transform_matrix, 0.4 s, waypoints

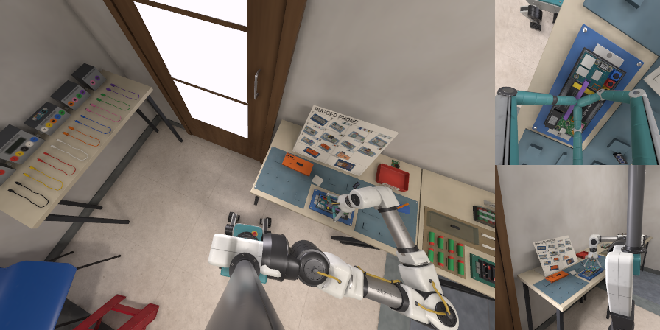R 299 -443 4, -1 -3 -100, 96 -27 0, 3, tips 0 -9 168, 5 4 167, -7 4 167. Base. Camera 119 -2 949, 36 6 -93, 15 -99 -1
matrix: 0.274 0.962 -0.011 0.299 0.961 -0.274 -0.034 -0.443 -0.036 -0.001 -0.999 0.004; gripper: 0.003; thumb: 0.000 -0.009 0.168; index: 0.005 0.004 0.167; middle: -0.007 0.004 0.167
base: 0.000 0.000 0.000

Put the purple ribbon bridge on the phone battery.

matrix: 0.274 0.962 -0.011 0.300 0.961 -0.274 -0.035 -0.443 -0.036 -0.001 -0.999 0.002; thumb: 0.000 -0.009 0.167; index: 0.007 0.004 0.167; middle: -0.008 0.004 0.167
